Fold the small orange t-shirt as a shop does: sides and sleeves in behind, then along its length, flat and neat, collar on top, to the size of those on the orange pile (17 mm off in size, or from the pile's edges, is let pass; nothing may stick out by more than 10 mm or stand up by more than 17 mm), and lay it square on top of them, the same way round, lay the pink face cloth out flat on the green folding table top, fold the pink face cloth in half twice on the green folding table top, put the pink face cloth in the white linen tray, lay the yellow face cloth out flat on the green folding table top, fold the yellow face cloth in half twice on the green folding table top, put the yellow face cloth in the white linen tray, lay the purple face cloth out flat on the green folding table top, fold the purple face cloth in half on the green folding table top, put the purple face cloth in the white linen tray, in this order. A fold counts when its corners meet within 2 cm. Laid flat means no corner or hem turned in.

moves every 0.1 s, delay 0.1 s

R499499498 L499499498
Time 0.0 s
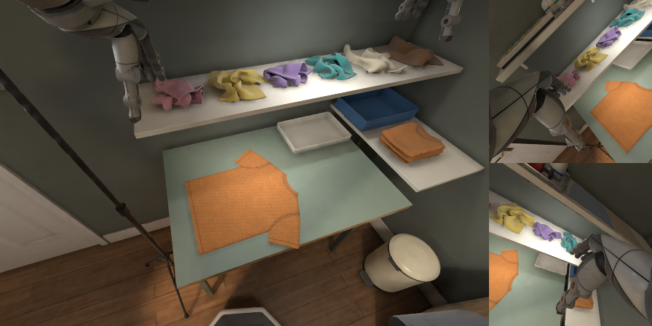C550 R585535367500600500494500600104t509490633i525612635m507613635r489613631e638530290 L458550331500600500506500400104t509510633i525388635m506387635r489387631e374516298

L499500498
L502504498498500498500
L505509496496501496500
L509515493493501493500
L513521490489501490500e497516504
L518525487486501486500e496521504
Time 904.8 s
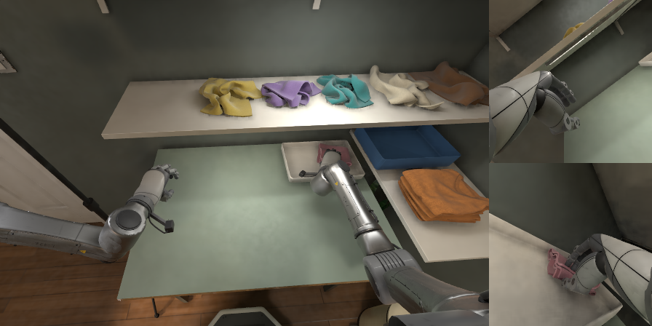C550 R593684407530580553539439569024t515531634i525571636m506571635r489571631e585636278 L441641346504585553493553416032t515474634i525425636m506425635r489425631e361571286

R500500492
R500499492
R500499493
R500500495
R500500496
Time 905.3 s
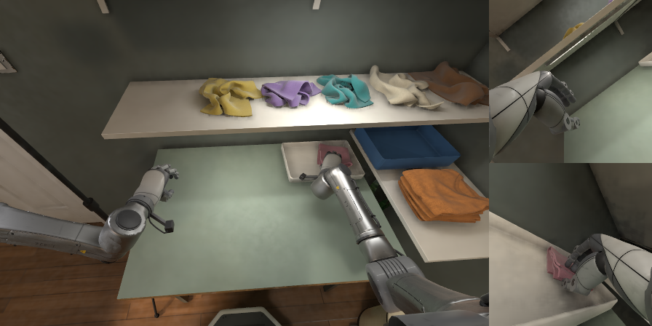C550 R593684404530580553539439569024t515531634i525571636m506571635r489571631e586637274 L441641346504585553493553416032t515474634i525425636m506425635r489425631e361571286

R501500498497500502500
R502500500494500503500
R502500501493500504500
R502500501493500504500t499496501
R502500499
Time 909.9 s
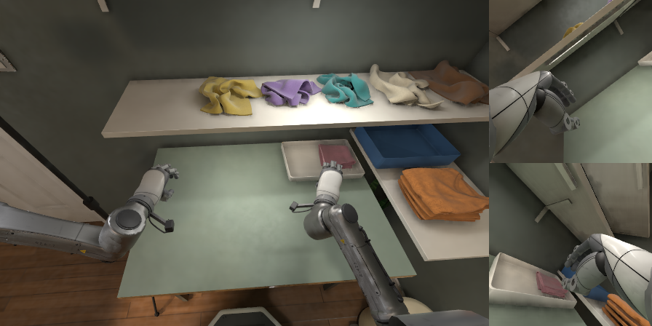C550 R572654366532564570526424559024t515531634i525571636m506571635r489571631e587644231 L441641346504585553493553415032t515474634i525425636m506425635r489425631e361571283

B456500500
B462500500
B476500500
hold
hold
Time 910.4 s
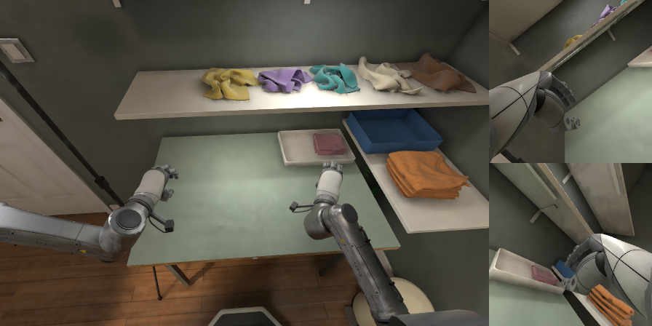C549 R572653368532564570526423558024t515531634i525571636m506571635r489571631e587644238 L441640348504584554493554416032t515474634i525425636m506425635r489425631e361571290

hold
hold
hold
hold
hold
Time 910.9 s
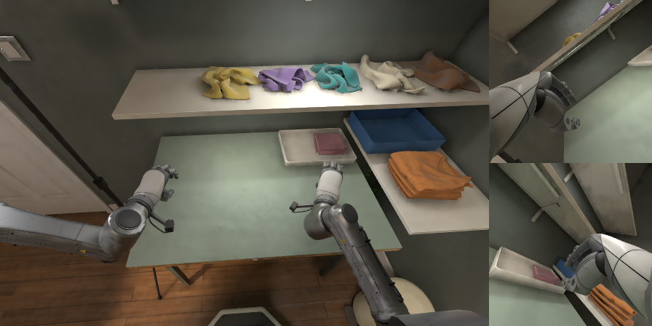C550 R572654366532564570527423559024t515531634i525571636m506571635r489571631e587644233 L441641346504585553493553416032t515474634i525425636m506425635r489425631e361571286

hold
hold
hold
R501497498 L501497498
R501491498e500492501 L500491498e500492500
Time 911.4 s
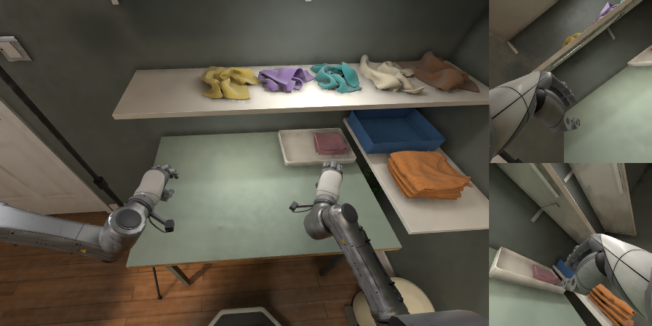C550 R572654366532564570526423559024t515531634i525571636m506571635r489571631e587644234 L441641346504585553493553416032t515474634i525425636m506425635r489425631e361571286

R500483499e499483502 L500483499e500483501
R500477499e500478502 L501477499e500478501
R501475499e501478502 L501474499e500477500
R501476499e501479502 L500475499e500477500
R501480499e500480502 L500480499e501480501
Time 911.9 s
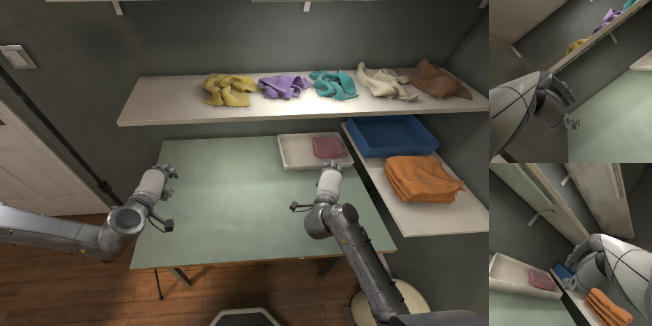C550 R572653366532564570526423558024t515531634i525571636m506571635r489571631e588644234 L441640346504585553493553416032t515474634i525425636m506425635r489425631e361570286

R501487499e498483501 L501488499e502486501
hold
R500500499
hold
hold
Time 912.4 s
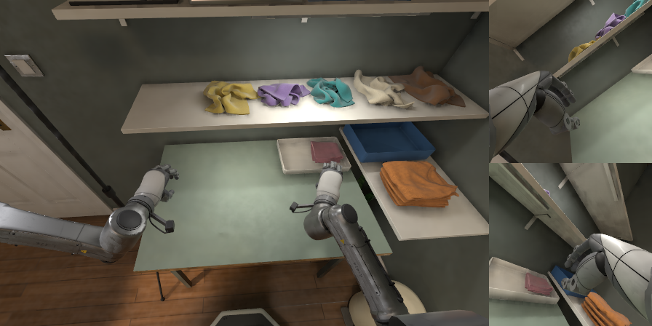C550 R572654366532564570527423559024t515531634i525571636m506571635r489571631e587644234 L441641347504585553493553416032t515474634i525425636m506425635r489425631e361571287

hold
R500498499
R497494503502498500500
R492485508506496501500
R485475514511493502500e505499513 L500499499
R476465518515489503500e509497519
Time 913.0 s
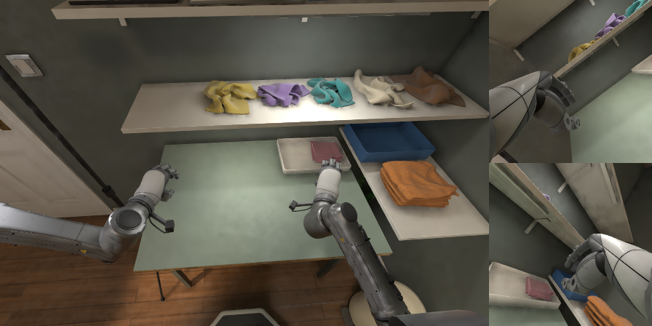C550 R570651368529561573525421556024t515531634i525571636m506571635r489571631e587644235 L441641347504585553493553416032t515474634i525425636m506425635r489425631e361571287

R468455521518484504500e511496524
R459447520520479505500e512495528
R450442517521474505500e513492532
R441438510521469505500e514489536
R434438501519465504500e515487539
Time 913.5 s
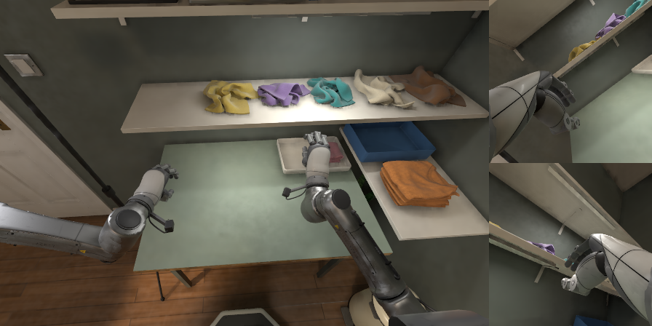C550 R549624380497534594517407534024t515531634i525571636m506571635r489571631e594641248 L441641346504585553493553416032t515474634i525425636m506425635r489425631e361571286

R430442492516461501500e516484542
R428450482512457498500e516480544
R430461473506456494500e516476545
R437474467500457489500e515473545
R446487464494459483500e515469545
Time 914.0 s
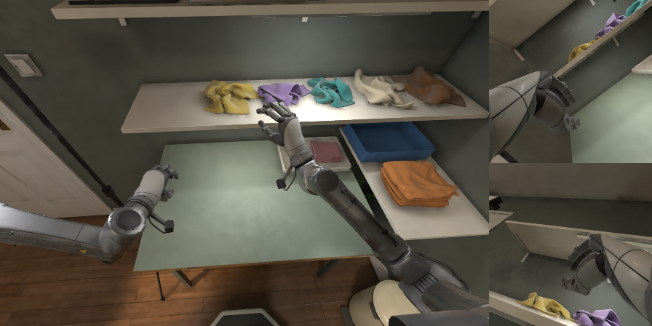C550 R508596373432513572498401516024t515531634i525571636m506571635r489571631e603631271 L441641346504585553493553416032t515474634i525425636m506425635r489425631e361571286

R457499465489465477500e515465544
R470507469486473473500e516459544
R485515478483482470500e517455541
R499518488482491469500e516452539
R511518498482500468500e514453534
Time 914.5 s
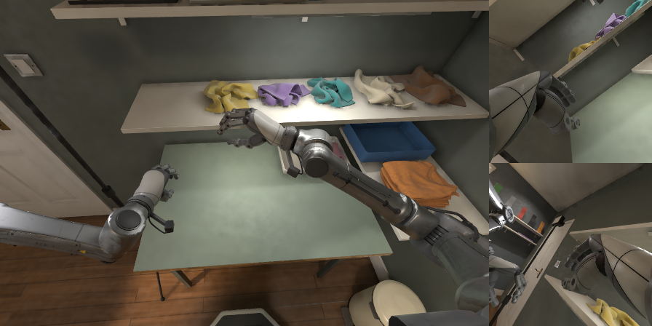C550 R487599355420557519447418523024t515531634i525571636m506571635r489571631e610613292 L441641346504585553493553416032t515474634i525425636m506425635r489425631e361571286

R521514507484508470500e512454529
R527507514487515473500e510455525
R531501519491520477500e508458521
R533494522494523481500e507461517
R533489522497524485500e506464513
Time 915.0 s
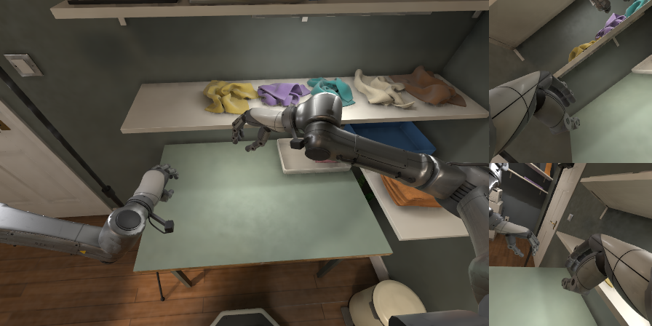C550 R500607360462592507424464554024t515531634i525571636m506571635r489571631e617590306 L441641346504585553493553416032t515474634i525425636m506425635r489425631e361571286

R531485520500524489500e504468510
R528484518502522492500e503473508
R524484516503519494500e502478507
R519485512503516496500e502482505
R514488508503511498500e499487504
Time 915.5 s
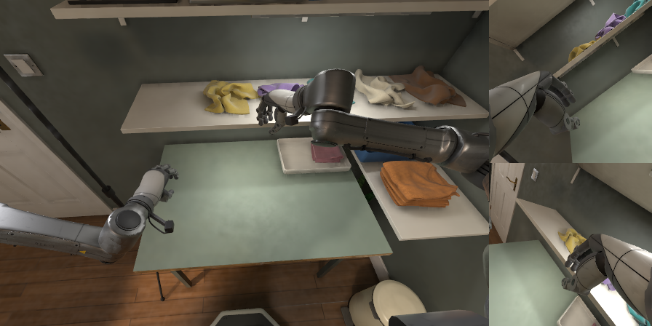C550 R516602371484597516445477581024t515531634i525571636m506571635r489571631e620573311 L441641346504585553493553416032t515474634i525425636m506425635r489425631e361571286

R508492505502507499500e501492502
R504496501e498498502
Re499500501
hold
hold
hold
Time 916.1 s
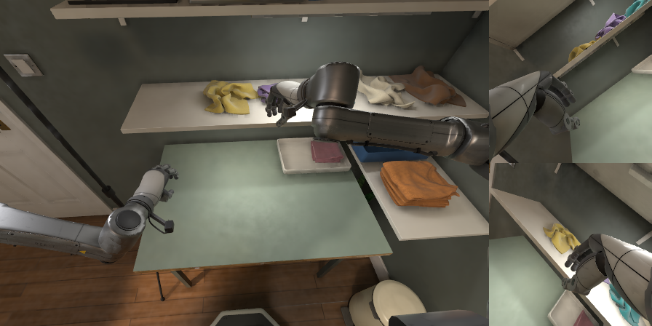C550 R522597375490597522458476587024t515531634i525571636m506571635r489571631e621569311 L441641346504585553493553416032t515474634i525425636m506425635r489425631e361571286

hold
R500499498
R499499498
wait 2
Rt500499500i500501500m500501500r500501500 L501497499
R501499499t499496500i500504500m500504500r500505500 L501489500499501500500
R501499500 L502480501498503500500
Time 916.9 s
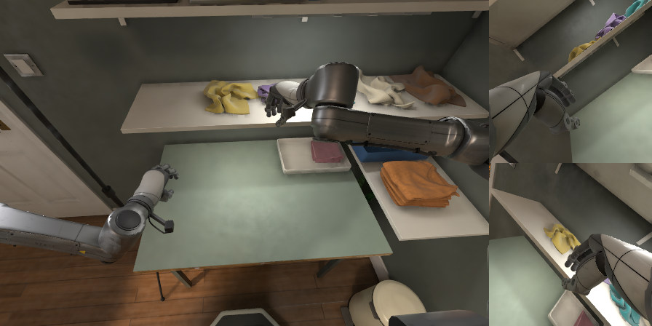C550 R521597375490597522458476587024t515531634i525571636m506571635r489571631e620569312 L441640346504585553493553416032t515474634i525425636m506425635r489425631e361571286

R500500502r500503500 L503471503497505500500e494472499
R499500504499500500500 L504465506496506501500e495466500
R498501506 L506463509495506501500e496462501
R498501507499499499500 L507465511495507501500
R498501507499499499500 L507469512495507501500
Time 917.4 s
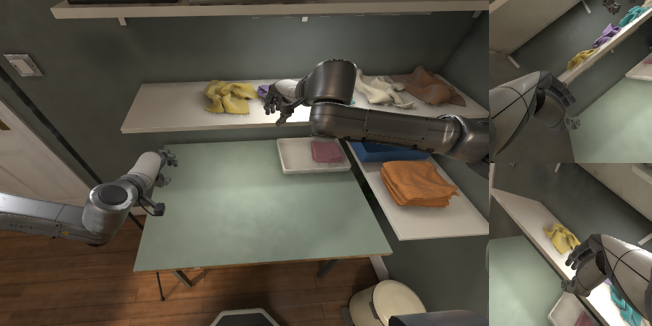C550 R521598377490597520458477588032t515527634i525575636m506575635r489575631e619569313 L443625349508588547485547413032t515474634i525426636m506425635r489425631e358555285

R497501507499499499500 L507471514495508501500
R495501509499499499500 L508472517494509502500
R493502511498500499500 L510473522493509502500e509467509
R492503512498500500500 L512475527493509502500e513465514
R491502513499499500500 L513477530493510503500
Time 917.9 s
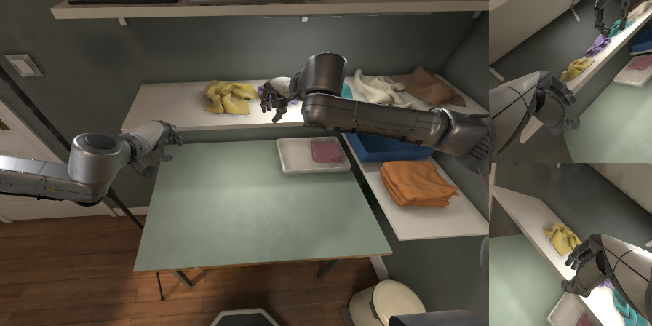C550 R519599382491598518456480587032t515527634i525575636m506575635r489575631e615568317 L447612357511593536472538412032t515474634i525426636m506425635r489425631e359538287

R491502514499499499500 L513481531493510503500
R490502513498500499500 L513486531494509503500
R491502513498500499500 L513491531495508503500
R491502513499499499500 L513496531495508503500
R491502512498499499500 L513498532496508503500e535480527
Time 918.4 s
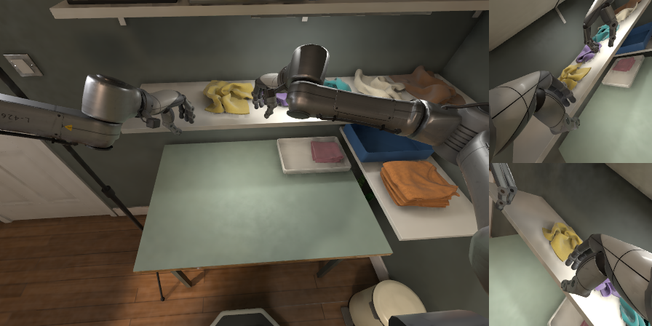C550 R513601390493599513455485588032t515527634i525575636m506575635r489575631e607568322 L454602373511597521454524414032t515474634i525426636m506425635r489425631e370522297

R491501512498499499500 L513498533497507503500e539480527
R491502513498499499500 L513498533497507503500
R490502513498500499500 L513498532497506503500
R489504513498500499500 L512500532497505503500
R489505513499500499500 L510502532497504503500
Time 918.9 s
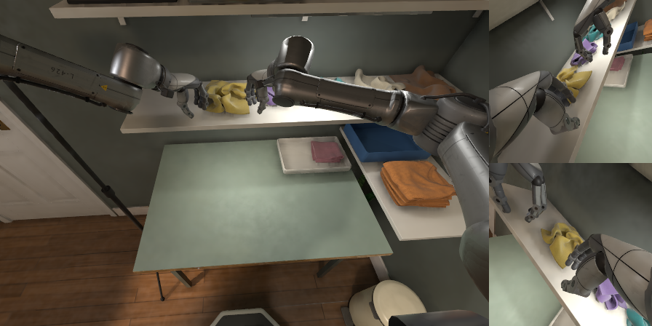C550 R507603398495600508453491588032t515527634i525575636m506575635r489575631e599566327 L461602393508599510440513421032t515474634i525426636m506425635r489425631e392511310

R490506512499500499500 L508504529497503503500
R491507511499500499500 L507506525498502503500
R492506508499500499500 L505505518499502502500
R494504505 L503504512e520512511
R496501502 L501502505500500501500e509512508
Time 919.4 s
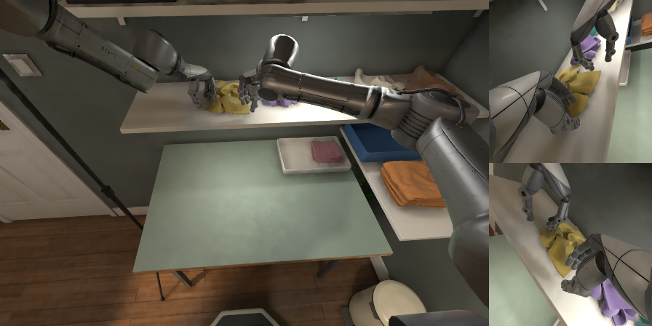C550 R502607405497600505452495588032t515527634i525575636m506575635r489575631e589567330 L465605408504600504434506425032t515474634i525426636m506425635r489425631e417507320

R498499499
hold
hold
L500500499
hold
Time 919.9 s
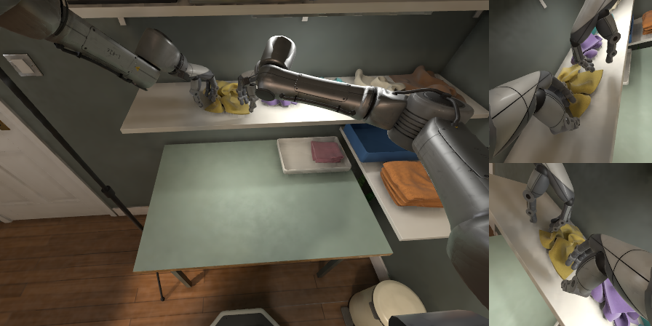C550 R501607406497600505452494588032t515527634i525575636m506575635r489575631e589567331 L466606410504600504434505425032t515474634i525426636m506425635r489425631e419509321

R500500499 L500501499
R499501499 L500502498
R499502499 L499503498
R499504500 L499505499
R498505500 L500506499
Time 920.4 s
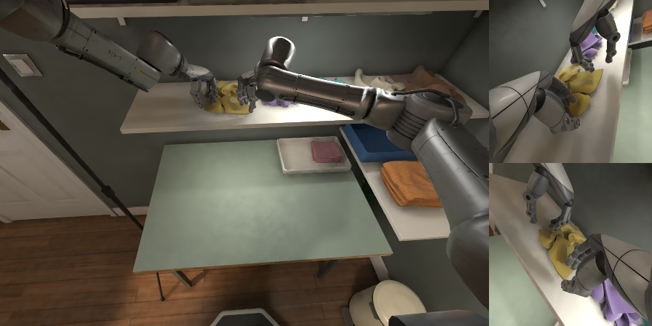C550 R501608406497600505453494588032t515527634i525575636m506575635r489575631e588568330 L466607410503600504434505425032t515474634i525426636m506425635r489425631e418510321

R499505500 L500507499
R500505499 L500506499
R500505498 L500506498
R500505498 L500506498
R501505499e497500501 L500507498
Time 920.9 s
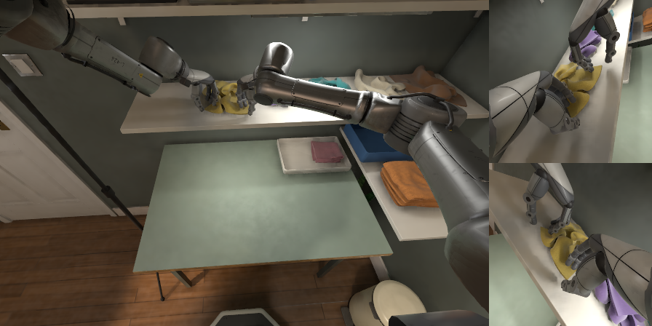C550 R501611406497600505452494588032t515527634i525575636m506575635r489575631e588570330 L466611411504600504434505425032t515474634i525426636m506425635r489425631e418514322

R500505499 L500506498
R500503499 L500504498
R500501497 L500501496
R501500495 L500500493500498500500
R502499493 L500500489500496500500
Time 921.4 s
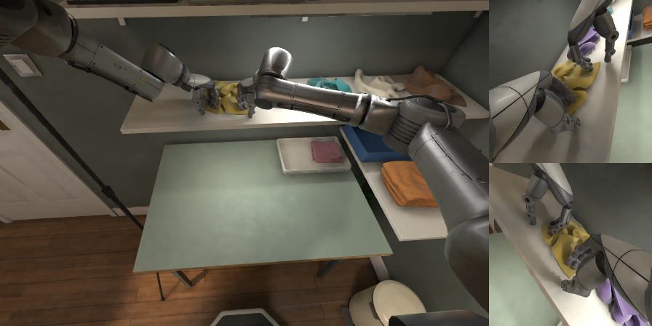C550 R500614406497600505452494588032t515527634i525575636m506575635r489575631e588570330 L466614410504600504434505425032t515474634i525425636m506425635r489425631e417516323

R502498491 L499499486500495500500
R501499490 L499499485500495500500
R501499490 L498500485500495500500i499499499
R501499490 L498500484500495500500
R501499490 L499499484500494500500
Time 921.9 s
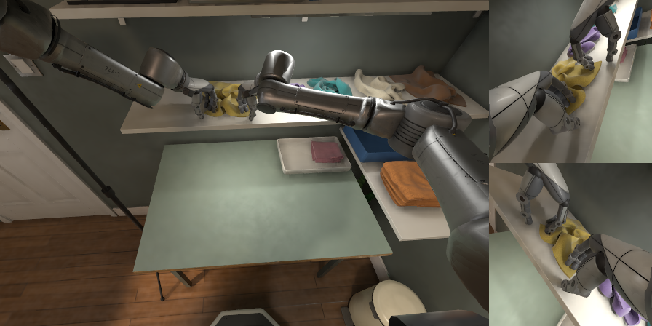C550 R501614403497600505453494588032t515527634i525575636m506575635r489575631e590571329 L466614404503600504441505419032t515474634i525425636m506425635r489425631e410514320

R502499489 L499499484500494500500
R503500489 L498500483500494500500i501501500
R502500488 L498499482500494500500
R501499488501500500500 L498500482500495500500
R501499489 L498500485501496500500
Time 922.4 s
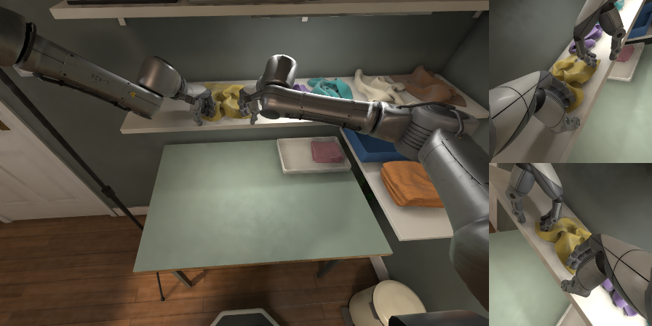C550 R502614398497600505453494588032t515527634i525575636m506575635r489575631e594572327 L465614397503600505450506414033t515474634i525425635m506425635r489425631e401515317

R502500491501500501500 L499500488501496499500
R502500492502500501500 L499501491502497499500
R502500493503500502500 L499501492504498498500
R502501494505500503500 L500501493506499497500
R501502494507500504500 L499501494507499496500
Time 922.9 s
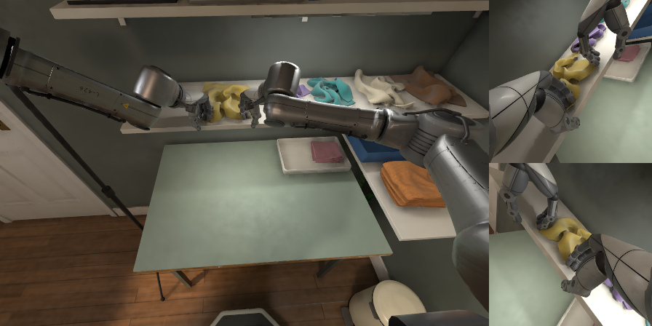C550 R503614393495599509453490588032t515527634i525575636m506575635r489575631e597575325 L464615390504599509457510410032t515474634i525425635m506425635r489425631e393520314

R501502494509500505500 L499502494509500496500
R502502494510500505500 L498503494510500495500
R502502495510500505500 L499503494510499495500
R501503495510499506500 L499503495510499495500
R501503496510500506500 L499502496510499495500
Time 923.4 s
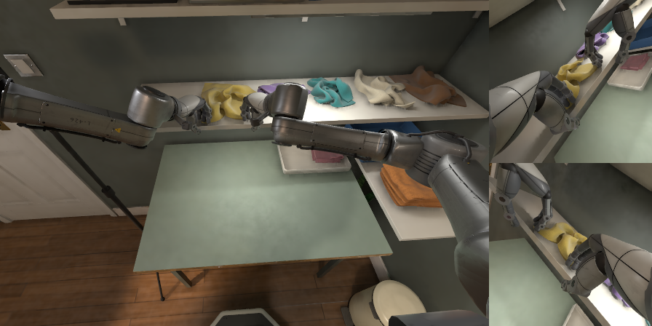C550 R504615392487596525455472584032t515527634i525575636m506575635r489575631e602584319 L464616388511596526460528413032t515474634i525425635m506425635r489425631e381536310

R502503496509500505500e504518488 L500502496509499495500
R501502496508500504500 L500503497509500495500
R501503497508500504500 L500503497509500496500
R501502497508500505500 L500503496509500496500
R501502496508500505500 L500502496509500496500e494525492
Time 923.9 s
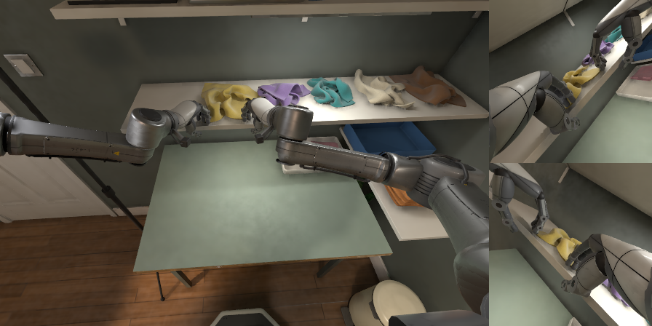C550 R504617391478589541458454578032t515527634i525575636m506575635r489575631e605595312 L463617388518589542464546419032t515474634i525425635m506425635r489425631e374552305

R501502496509500505500 L499503497508499496500
R501503497509500504500 L500503497508500496500
R501503497508500504500 L501503497509500496500
R500503497508500505500 L500503497509500496500
R501502498509500505500 L500503497509500496500
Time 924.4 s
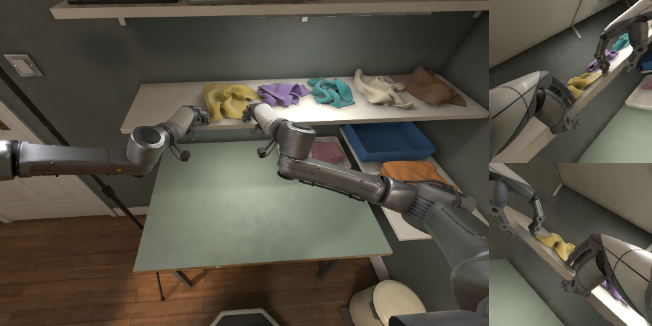C550 R504618390471580553462439570032t515527634i525575636m506575635r489575631e604607303 L463618387524579556468561427032t515474634i525425635m506425635r489425631e371565300

R501502498509500505500 L500503497509500496500
R501502498508500504500 L501502498508500497500
R501502498507500504500 L501502498507500497500e503516497
R501502498506500504500 L501502499506500497500
R501502499505500503500 L501501499505500498500
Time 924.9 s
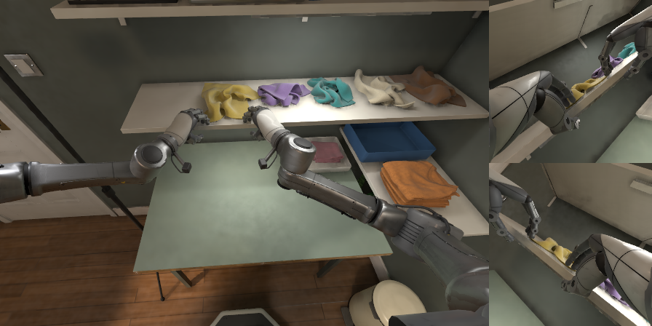C550 R504618390465568564467427560032t515527634i525575636m506575635r489575631e600620293 L463619387529568567473573437032t515474634i525425635m506425635r489425631e370576296

R500501499 L500500498503500499500
hold
hold
hold
R502496498498500499500t499497500i500503500m500503500r500503500 L500497498498500501500t499504500i500495500m500496500r500495500
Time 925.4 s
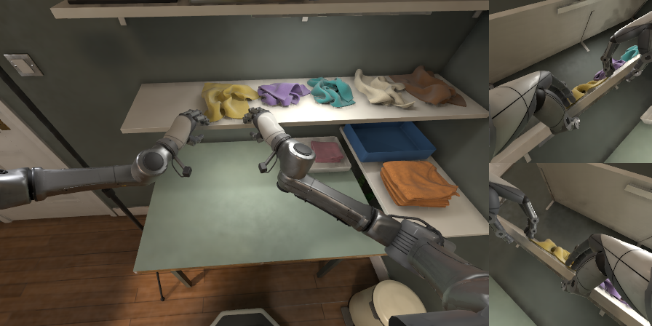C550 R504619390464564567469423557032t515527634i525575636m506575635r489575631e598624289 L463619387530564570475576441032t515474634i525425635m506425635r489425631e370579295

R502494496495500498500t499493500i500507500m500507500r500507500 L499494496495500502500t499508500i500492500m500492500r500492500
R503493496493500496500t498490500i500510500m500510500r500510500e517472522 L499492496492500503500t498510500i500489500m500489500r500489500
R503491497491500495500t498489500i500511500m500511500r500510500 L499492496490500504500t498511500i500489501m500489500r500489500
R502490501489500494500t499491500i500508500m500508500r500508500 L500491500489500505500
R500491504487500493500i500505500m500505500 L501491503489500506500
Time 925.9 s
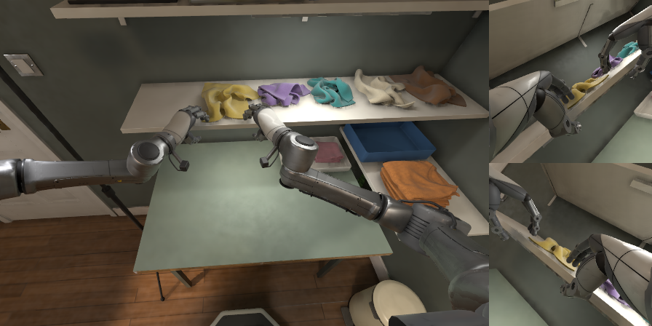C550 R505617389466571562466429562049t513519634i525583636m506583635r489584632e604614297 L463617386528571564472570434051t513483634i525415635m506415635r489415631e369572296

R499491507487500492500 L502492506488500505500
R499492509488500493500 L503492508489500505500
R500493510490500495500 L502493508492500504500
R500495509493500496500 L503496507495500503500e511480513
R500500509 L502501508497500502500e510493510
